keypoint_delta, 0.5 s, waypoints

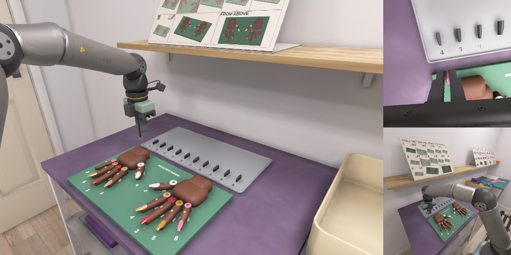R -171 348 706, 1 100 0, 70 -1 -71, 8. Base. Camera 414, -1 42 91, 100 2 0

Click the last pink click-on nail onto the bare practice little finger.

R404499395510501501494501500 B500500500
